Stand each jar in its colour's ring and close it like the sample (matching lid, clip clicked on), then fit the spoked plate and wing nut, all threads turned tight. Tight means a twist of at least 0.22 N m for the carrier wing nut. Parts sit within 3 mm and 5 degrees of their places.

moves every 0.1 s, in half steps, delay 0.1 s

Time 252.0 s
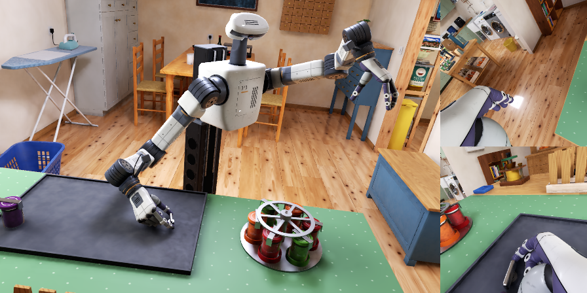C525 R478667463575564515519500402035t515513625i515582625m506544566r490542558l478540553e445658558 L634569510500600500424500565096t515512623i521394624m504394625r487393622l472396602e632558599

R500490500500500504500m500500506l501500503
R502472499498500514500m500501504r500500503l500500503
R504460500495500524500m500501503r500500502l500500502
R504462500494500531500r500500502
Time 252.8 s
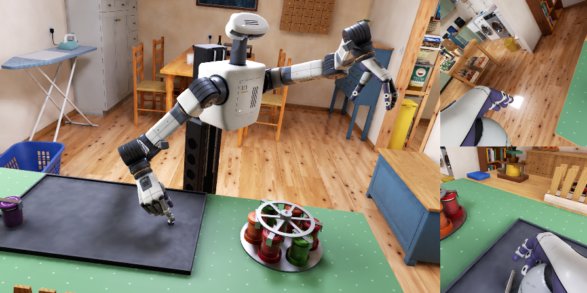C525 R479658462550586510519500402037t515511625i515582625m506543574r490540566l479539559e437651556 L634569510500600500424500565096t515512623i521394624m504394625r487393622l472396602e631558599

R509484500493500538500
R509486500494500540500
R509486500494500540500
R507488501493500538500
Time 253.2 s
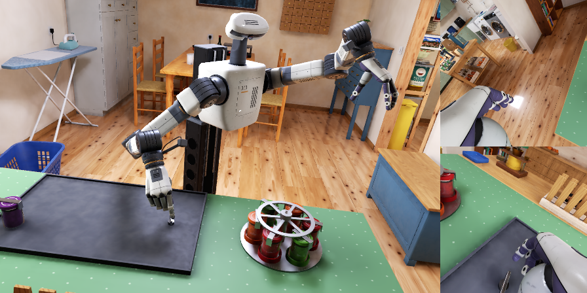C525 R479656462524597505519500402037t515511625i515582625m506544574r490540566l479540559e432646552 L634569510500600500424500565096t515512623i521394624m504394625r487393622l472396602e631558599

R506490499493500534500
R504492500495498528500
R504494500497498519500
R503498501500500509500
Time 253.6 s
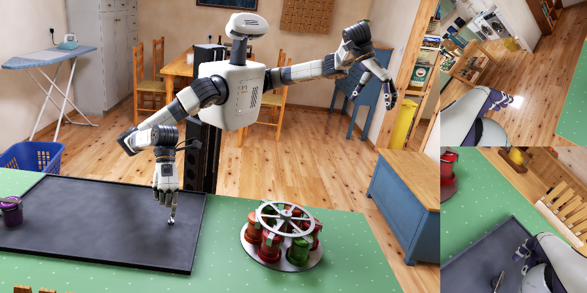C525 R480654462502600500519500402037t515511625i515582625m506544574r490540566l479540559e429640547 L634569510500600500424500565096t515512623i521394624m504394625r487393622l472396602e631558599

hold
hold
R498526501500502500500
R496550502
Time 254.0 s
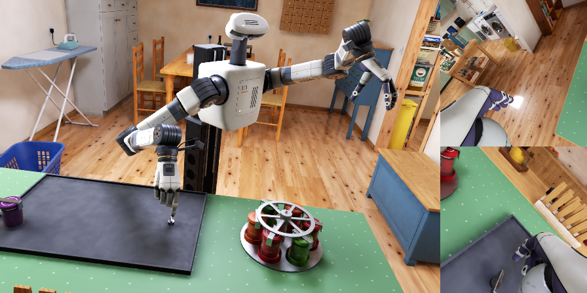C525 R480654462500600500519500402037t515511625i515582625m506544574r490540566l479540559e428639545 L634569510500600500424500565096t515512623i521394624m504394625r487393622l472396602e631558599

R496558502499502498500
R498550501
R501532502
hold
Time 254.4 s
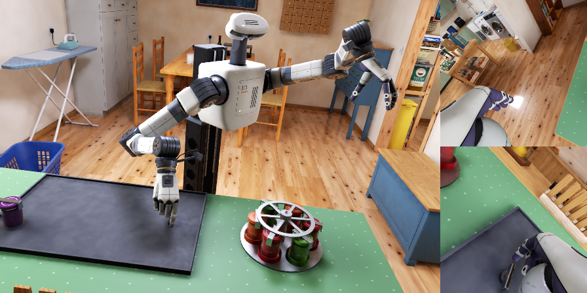C525 R479665463500600500518500402037t515511625i515582625m506544574r490540566l479540559e429642551 L634569510500600500424500565096t515512623i521394624m504394625r487393622l472396602e631558599

hold
Rt500505500i500494500
Rt500512500i500488500
Ri500488500
